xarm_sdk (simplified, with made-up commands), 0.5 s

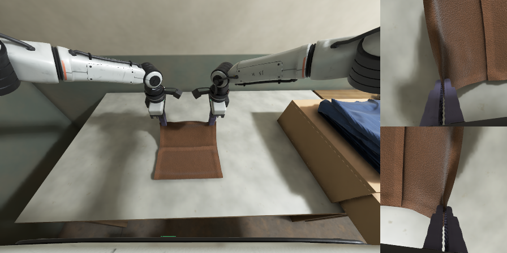R 573 -104 886, 15 0 -99, 99 2 15, 5. L 568 126 886, 15 0 -99, -99 -2 -15, 5. Base. Head 0 49. Camera 148 0 1335, 66 0 -75, 0 -100 0
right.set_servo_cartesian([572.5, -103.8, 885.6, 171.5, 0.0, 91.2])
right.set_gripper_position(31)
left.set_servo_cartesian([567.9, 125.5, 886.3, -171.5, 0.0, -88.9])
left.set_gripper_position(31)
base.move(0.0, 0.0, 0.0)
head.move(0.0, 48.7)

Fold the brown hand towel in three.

right.set_servo_cartesian([541.1, -104.7, 917.1, 167.9, 0.0, 91.3])
right.set_gripper_position(0)
left.set_servo_cartesian([536.2, 125.3, 917.9, -167.8, -0.1, -88.8])
left.set_gripper_position(0)
base.move(-0.2, 0.0, 0.0)
